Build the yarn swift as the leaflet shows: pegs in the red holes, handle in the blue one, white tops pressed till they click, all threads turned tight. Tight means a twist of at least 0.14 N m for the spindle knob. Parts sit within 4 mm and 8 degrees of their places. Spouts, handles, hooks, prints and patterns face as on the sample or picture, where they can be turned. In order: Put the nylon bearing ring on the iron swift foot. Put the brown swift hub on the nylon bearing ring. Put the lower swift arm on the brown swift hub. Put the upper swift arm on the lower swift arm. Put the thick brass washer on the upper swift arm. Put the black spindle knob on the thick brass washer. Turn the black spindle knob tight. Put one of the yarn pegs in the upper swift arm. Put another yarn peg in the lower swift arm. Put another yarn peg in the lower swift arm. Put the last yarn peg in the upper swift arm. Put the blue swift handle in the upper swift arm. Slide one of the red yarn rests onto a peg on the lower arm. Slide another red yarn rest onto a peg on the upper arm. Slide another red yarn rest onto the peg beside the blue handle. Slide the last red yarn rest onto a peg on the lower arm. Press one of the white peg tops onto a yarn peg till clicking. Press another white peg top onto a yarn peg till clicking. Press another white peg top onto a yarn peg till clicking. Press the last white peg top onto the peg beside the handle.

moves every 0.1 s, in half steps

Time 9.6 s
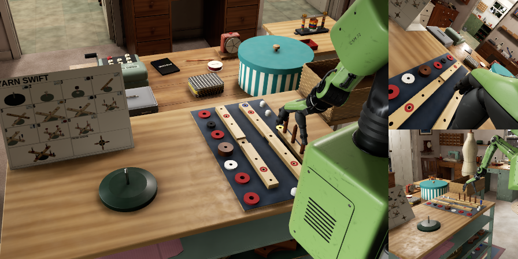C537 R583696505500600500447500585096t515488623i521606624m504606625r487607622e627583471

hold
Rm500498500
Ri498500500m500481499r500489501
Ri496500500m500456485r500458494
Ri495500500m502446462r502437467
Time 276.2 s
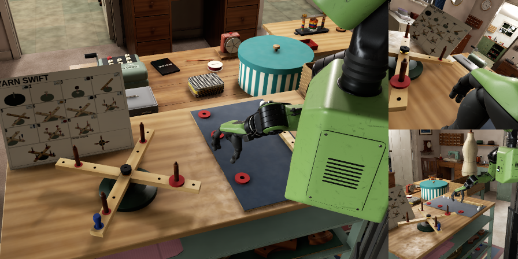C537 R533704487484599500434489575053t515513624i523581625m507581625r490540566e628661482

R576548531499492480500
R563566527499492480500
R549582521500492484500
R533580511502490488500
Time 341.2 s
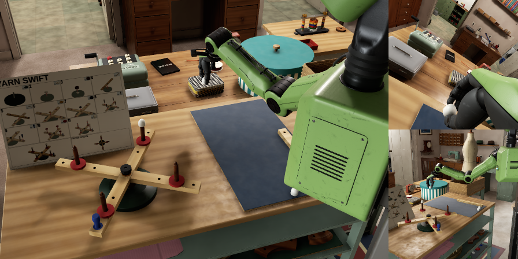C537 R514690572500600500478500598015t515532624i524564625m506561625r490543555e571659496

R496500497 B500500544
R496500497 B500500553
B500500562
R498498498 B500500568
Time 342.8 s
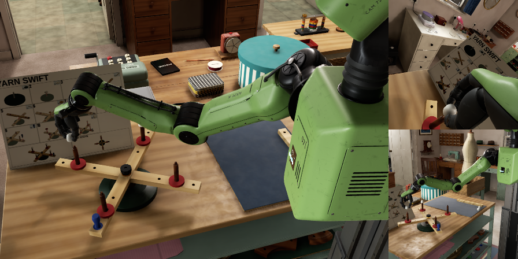C537 R416690488500600500423500563015t515532624i524564625m506561625r490543555e507659462

hold
R500500500
hold
hold
hold
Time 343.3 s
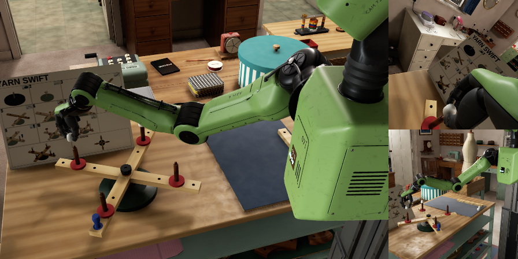C537 R416690488500600500423500564015t516532624i524564625m506561625r490543555e507659463

hold
R502510502
R503522505500502500500
R503526505
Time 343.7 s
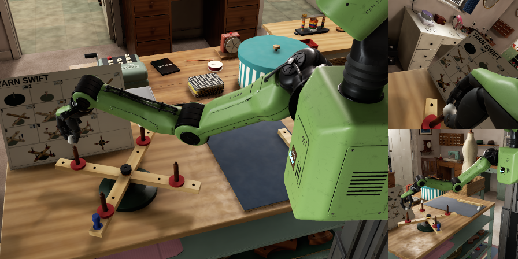C537 R417693489500600500423500564015t516532624i524564625m506561625r490543555e507659463

R503524505500502500500
R504520503
R502516500
R500512498
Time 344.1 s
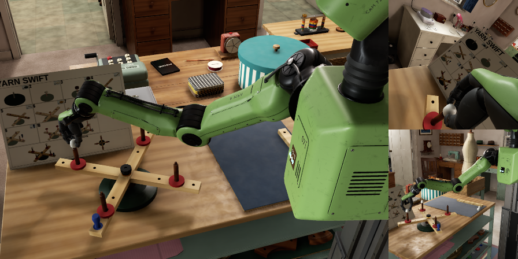C537 R417697489500600500424500564015t516532624i524564625m506561625r490543555e509660463

R500512498500500500500
R500508500
hold
hold
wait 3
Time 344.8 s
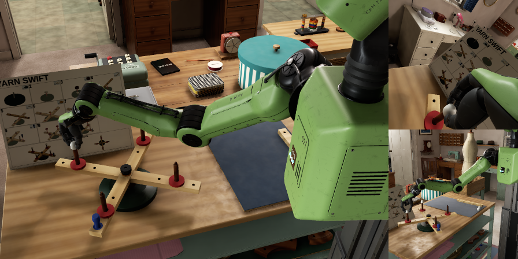C537 R417698489500600500423500564015t516532624i524564625m506561625r490543555e509661462

R498498500t500513496m500495499
hold
hold
hold
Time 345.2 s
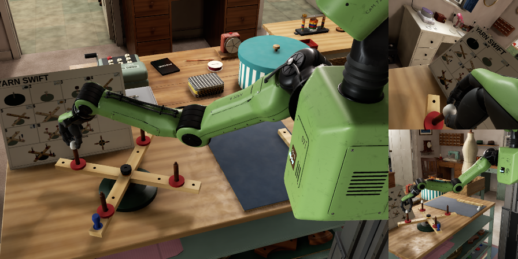C537 R417698489500600499423500564015t515532624i524564625m506562626r490543555e508661462

Rt500506498i500497499m500497499
Rt501500500i500499500m500499500
Rt500499500i500502500m500501500
Rt500498500i500503500m500503500
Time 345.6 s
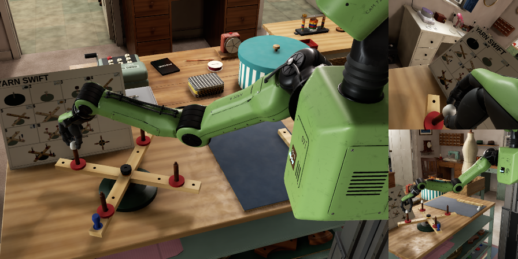C537 R417698489500600499423500564018t515530624i524565626m506562626r490543555e508661462

hold
hold
R500494500t500499500i500499500m500502500r500499503
R500484500r500497506
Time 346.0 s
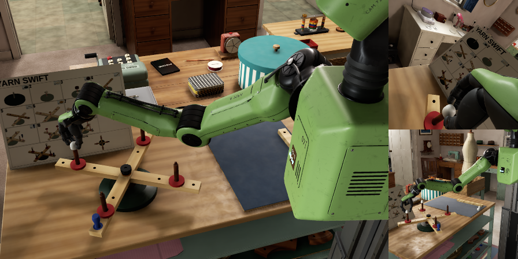C537 R417698489500600499423500564022t515529624i524567626m506565626r490543556e508660462

R500476500500502500500t500504501i500494500m500494500r500497510
R500474500r500499508
R500480500t500504500i500494500m500493499
R500490500t500506500i500494500m500493500
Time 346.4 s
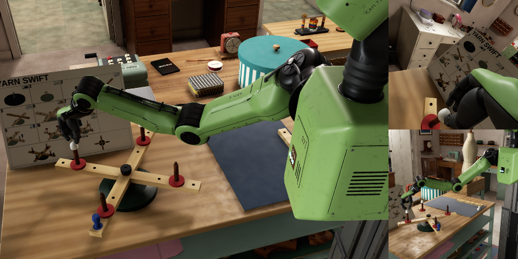C537 R417693489500600500424500565012t515533625i524561626m506559626r490540566e508659463

Rt500506500i500494500m500494500
Rt500505500i500494500m500494500
Rt500506499i499494499m500496499
Rt500503499i499498499
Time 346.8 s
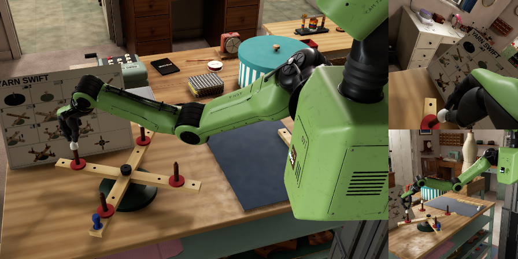C537 R417693489500600500424500565000t515539625i524553626m507552626r490540566e508659463

Rt500507498i499496499m499496499r500500498
Rt501510496i499495498m499495497r500500497
Rt501511496m499495497r500500497
Rt500503499i500499499m500499499r500500497
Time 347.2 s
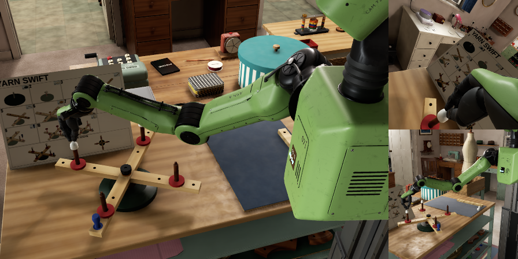C537 R417693489500600500424500565000t515543623i524551625m506550624r490540563e508659463

Rt500502500i500499500r500500497
Rr500500497
R500502498r500501498
R498508498500498500500t500503499
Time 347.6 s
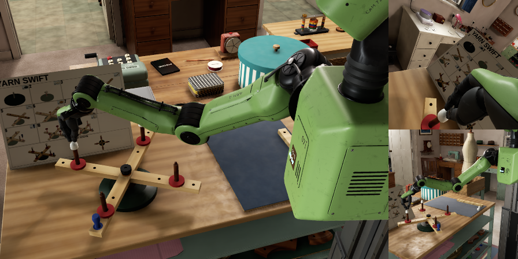C537 R417693489500600500424500565000t515542624i524552625m506550625r490541560e508659463

R496512497500496500500m500498500r500501500
R494514499r500500501
R494514501500498500500
R496518501500498500500m500498499
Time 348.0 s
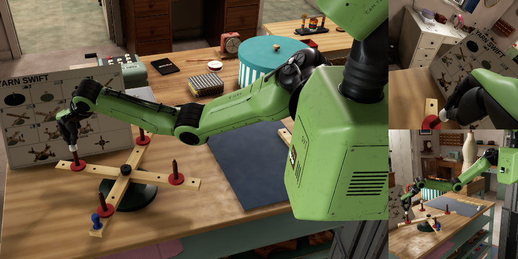C537 R416696489500600500423500563000t515542624i524552625m506550625r490541560e507659462

R496520499500496500500
R498526500
R498534500t501508498i499497499m500497499
R500544500498498498500t501511496i499496498m500496498r500501498
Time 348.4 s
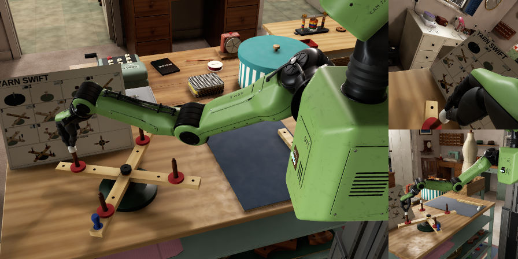C537 R414697489498600500422498562000t515541624i524550625m506548624r490541560e506659462

R500552500t501509497i499497499m500498499
R502560502499498494500t500507498i499498500m500498500
R506562503499498494500i499498499
hold
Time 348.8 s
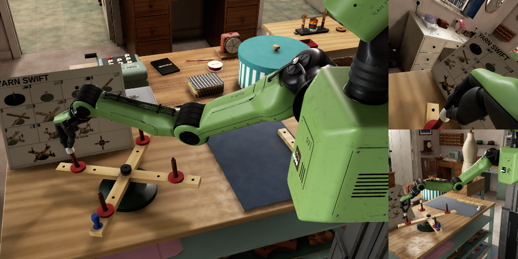C537 R413699489496600501421496561000t516544624i525555626m506549624r490542559e506658461

hold
R509558505
hold
R512554504
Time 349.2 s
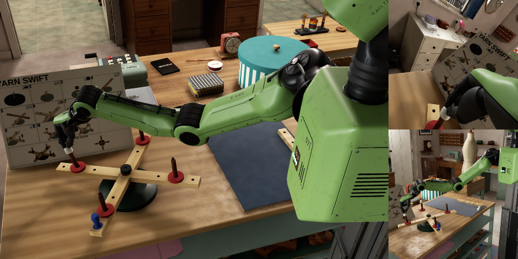C537 R413699489496600501421496561000t517547623i525558627m506549625r490542559e506658461

R514542504
R516526504497502490500
R513512506497504492500
R512502504499504494500
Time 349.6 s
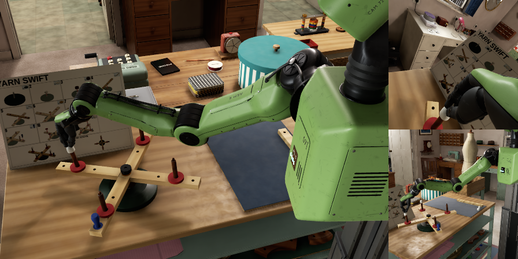C537 R414698489498600500422498562000t517545624i525556626m506548625r490542559e507659462

R510498501r500499501
R506494501
R506490499500502498500t499504498i498493498
R508486499
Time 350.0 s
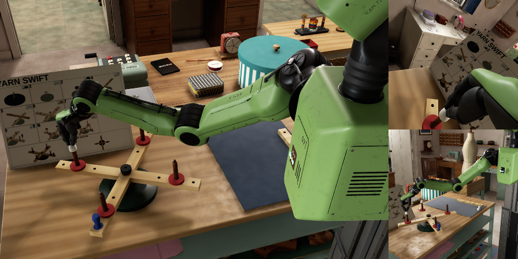C537 R416696489500600500422500563000t517544624i524553626m506548625r490541560e507659462

R508480499500504500500r500500499
R506476499t499505498r500501499
R502482500t499507498i499495498r500501498
Rt499508497i499494498m500498498r500501498
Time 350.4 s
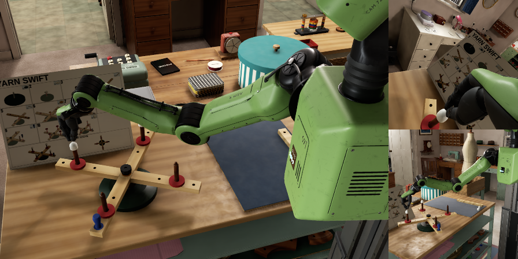C537 R417692489500600500423500564000t517544624i524552626m506548625r490542558e508659463

Rt500509497i498494498m499497498
Ri498493498r500501499
R502500498
R511490492500502498500t499503498i499498498m500501499r500500501
R527480484500504498500t499490500i500510501m501513501r500498504
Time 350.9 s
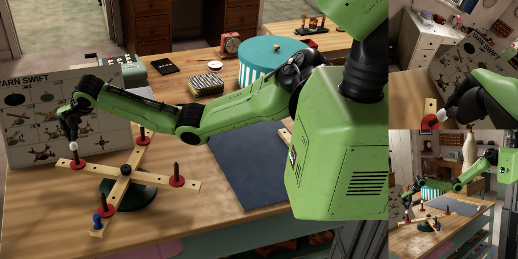C537 R418691488500600500424500564000t516544623i524552626m505548624r490543557e508660463

R547484472500504498500t499480501i500516500m501521501r500497508
R564494461500504500500t499479501i500517499m501519501
R564500461500504500500i500510499m500511501r500499505
R555500468500504500500
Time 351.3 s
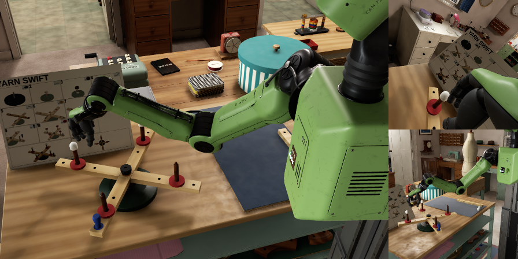C537 R430689482500600500426500567031t515524624i524570625m506570625r490540565e517668464

R533502479
hold
hold
hold
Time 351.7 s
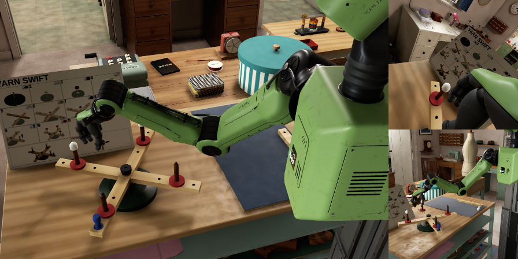C537 R434689479500600500426500567033t515522624i524571625m506571626r490540566e521670464

R498500498500500500500
R500498498
B500500497
B500500487
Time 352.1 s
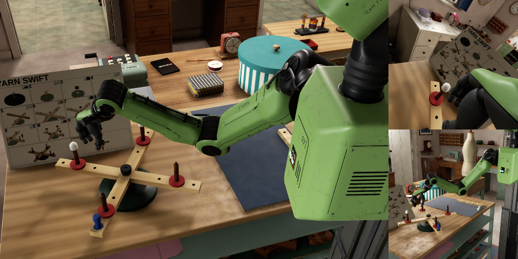C537 R435689480500600500427500568033t515522624i524571625m506571626r490540566e521670464

B500500470
R502500502 B500500453
R503500505 B500500441
B500500436
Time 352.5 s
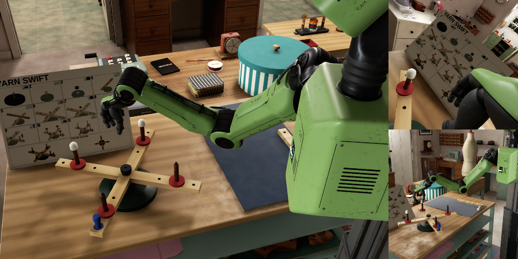C537 R450689502500600500437500578033t515522624i524571625m506571626r490540566e531670472

B500500436
B500500442
B500500453
B500500468
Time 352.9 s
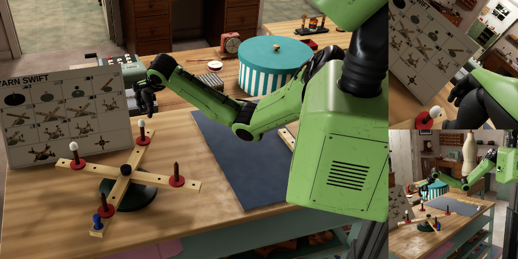C537 R470689522500600500451500587033t515522624i524571625m506571626r490540566e546670481

R498500498 B500500484
B498500490
R496500497 B494500481
R502498500 B488500464
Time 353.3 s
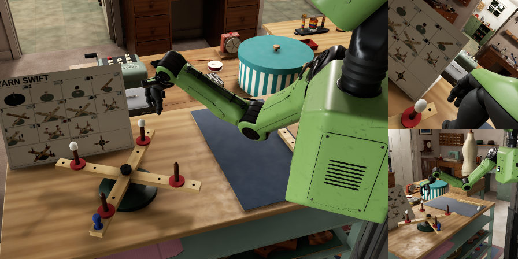C537 R478689527500600500456500590033t515522624i524571625m506571626r490540566e552670482

B484501449
R510498501 B481501438
B479501433
B479501433
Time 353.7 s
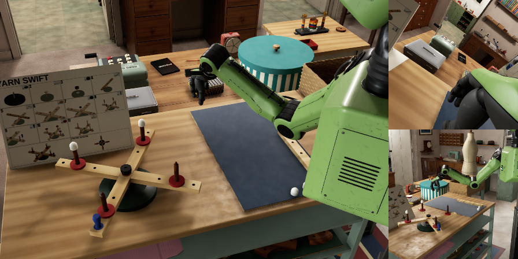C537 R515689542500600500473500596033t515522624i524571625m506571626r490540566e577670484

B480501436
B483501444
B486501456
B491500471
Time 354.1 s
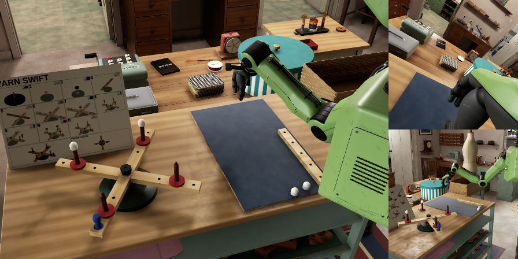C537 R547689549500600500489500599033t515522624i524571625m506571626r490540566e600670481

R496500499 B496500488
R492500499
hold
R500500502
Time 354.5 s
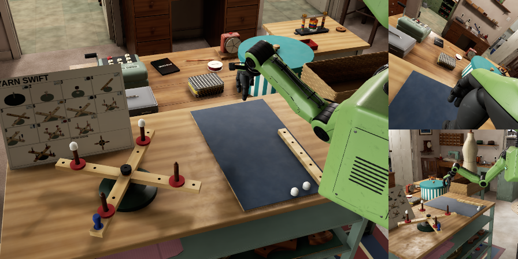C537 R548689549500600500490500599033t515522624i524571625m506571626r490540566e603670480

hold
hold
hold
hold
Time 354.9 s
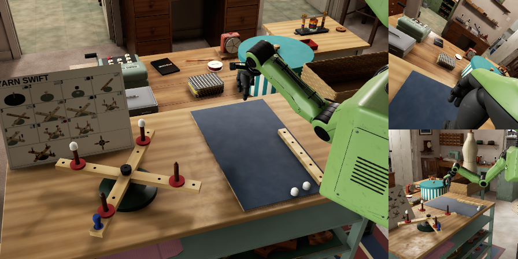C537 R548689549500600500490500599033t515522624i524571625m506571626r490540566e603670481

R516512476504498499500
R536526449508494497500
R551534429512490498500
R558538422514486500500
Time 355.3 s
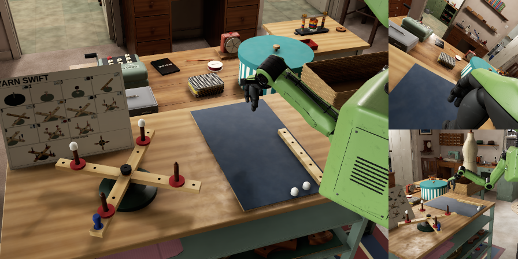C537 R557695538501600507484493598034t515522624i524571625m506571626r490540566e615676474

R559542418514482500500
R559542418512480500500
R559542418510478501500
R559544416506478501500
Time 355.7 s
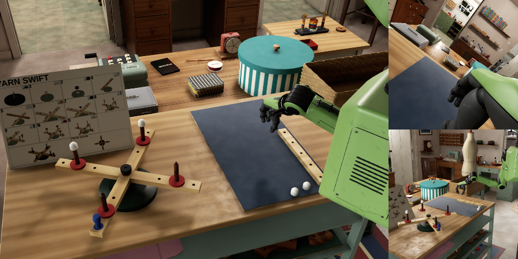C537 R570703520498599517469484594034t515522624i524571625m506571626r490540566e642679462

R561544416502476498500
R560544420498476498500
R558544422494478497500
R558544422490480497500
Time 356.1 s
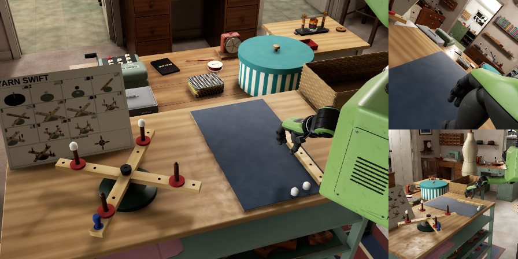C537 R583712503497599514453486587034t515522624i524571625m506571626r490540566e666668455

R558546420486480496500
R556544421484482496500
R551538431484488496500
R543530444486492496500
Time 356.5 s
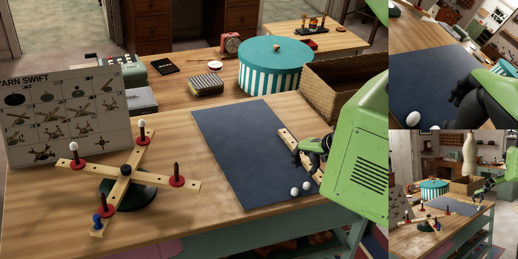C537 R594721488499600503443497582034t515522624i524571625m506571626r490540566e679656452

R525518467
R510506489496498499500
hold
hold
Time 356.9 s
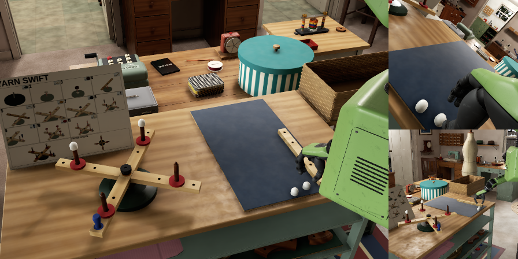C537 R597723485499600501441499581034t515522624i524571625m506571626r490540566e682653451

hold
hold
R500516500
R500532500
R500538498
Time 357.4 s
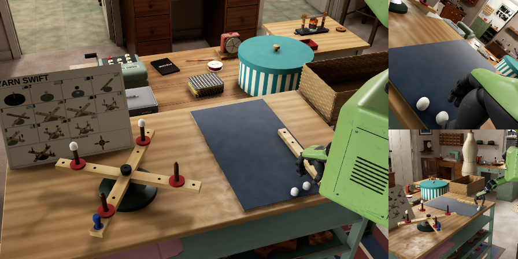C537 R597726485500600501441499581034t515522624i524571625m506571626r490540566e681656447

R500534498500498500500t500503500i500496500m500495499
R500528500t500504500i500495500m500494499
R500520502i500495500m500495500
Rt500503500
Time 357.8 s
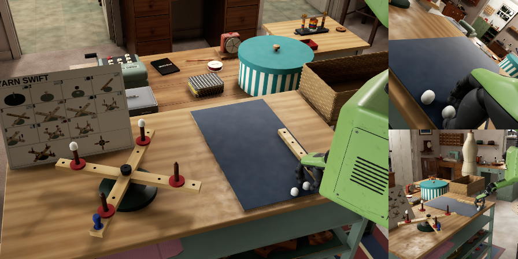C537 R597732485500600501441499580025t515526624i524566625m506566625r490540566e679661442

R498502500t500503500
Rt500502500i499498500m500498500
Rt500506499i499496499m500496499r500501498
Rt499503500i500495500m500495500r500501500
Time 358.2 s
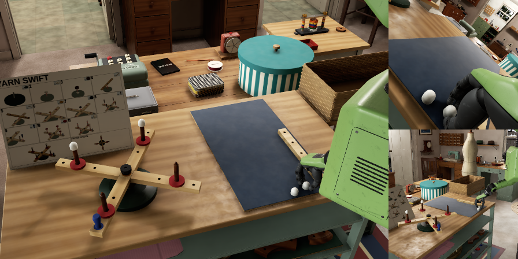C537 R597733485499600501441499581019t515529624i523563625m506563625r490540565e678661441

Rt500498500i500498500m500495500r500500501
Rt500502500i500500499m500499500r500500501
Rt501509498i499499499m500498498r500500498
Rt501511497i499497499r500500497
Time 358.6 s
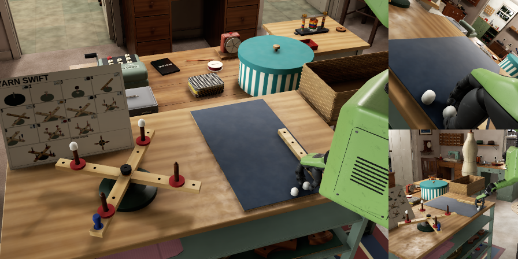C537 R597732485499600501441499581018t515529624i524562625m506561625r490541565e678661441

Rt501507498i500497499r500500497
Rt500507498i500496499m500496498r500500497
Rr500500497
Rt500508498i499495499m500495498r500500497
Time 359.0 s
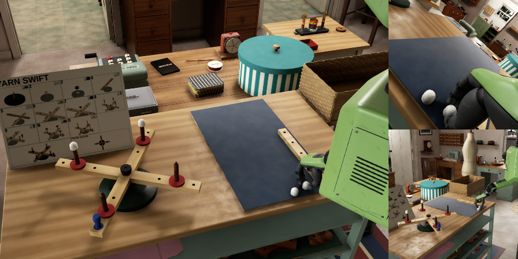C537 R597733485499600501441499581016t515531624i524562625m506562625r490541561e678661441

Rr500500497
Rt501509498r500501497
R498486502
R493460503502502500500t501510498r500501498
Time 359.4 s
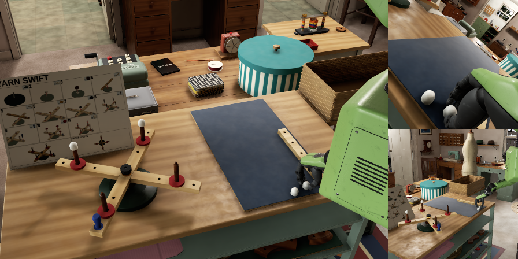C537 R597731485499600501441499581016t515531624i524562625m506561625r490542558e679660442

R476442513504504501500t501511497i499494498m500495498r500501498
R452440527508508501500m500494498
R432440536512512504500t501511497r500501499
R425440540510514503500
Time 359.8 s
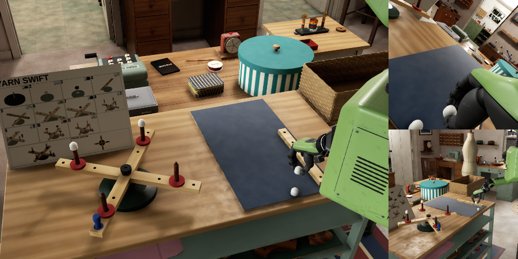C537 R587719490498600506446494584016t515531624i524562625m507561625r490543556e673665446

R425442540506516503500
R425442542504516503500t501512496m499494498
R427442544502514502500i499494498
R427442546498512500500t501513496
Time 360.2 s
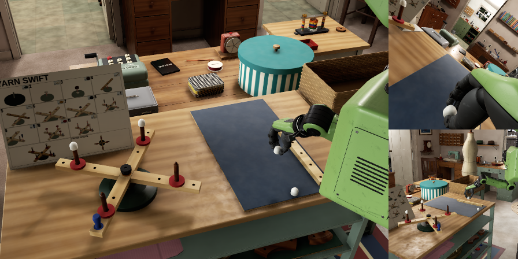C537 R571706499497599510456490589015t515531624i524562625m506561625r490543555e651681448

R427442546496510499500i499493498
R425442546494508499500
R431446540492506499500
R442454534492504497500
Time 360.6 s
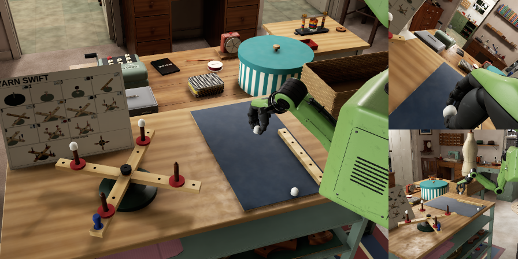C537 R555694509498600505462495592015t515531624i524561625m506561625r490543555e623685457

R462468525494502497500
hold
R500496502
hold
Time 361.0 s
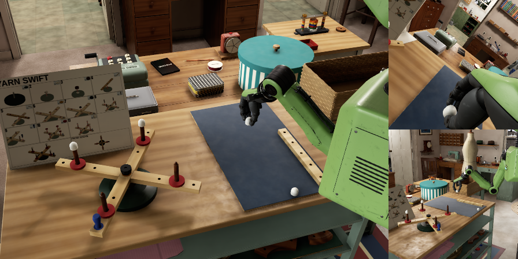C537 R550690512500600502462498593015t515531624i524561625m506561625r490543555e614684461

hold
hold
hold
R500502500
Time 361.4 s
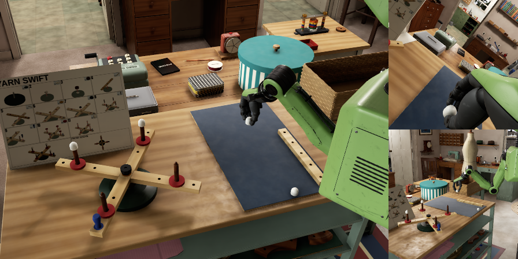C537 R550690512500600502462498593015t515531624i524561625m506561625r490543555e614684461

hold
hold
hold
B500500504
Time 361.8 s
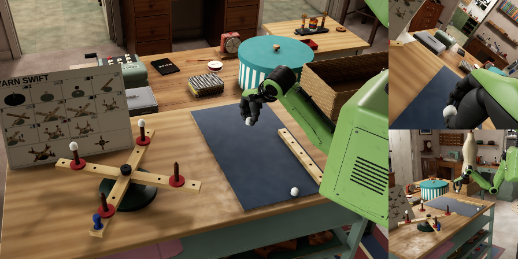C537 R550690512500600502462498593015t515531624i524561625m506561625r490543555e614684461

B500500514
B500500529
R496500499500500500500 B500500544
B500500556
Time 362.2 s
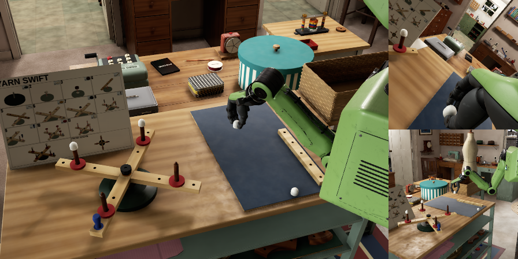C537 R537690506499600502453498588015t515531624i524561625m506561625r490543555e608684461

B500500565
R498498498 B500500570
B500500571
B500500570
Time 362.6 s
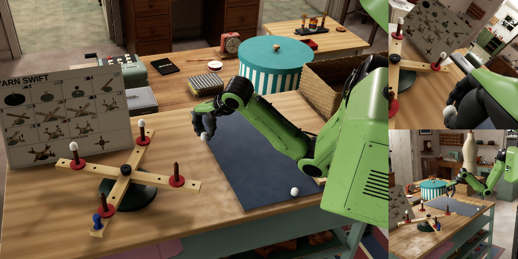C537 R512690489499600502436498576015t515531624i524561625m506561625r490543555e590684461

B500500565
R500500500500500500500 B500500556
B500500544
B500500531
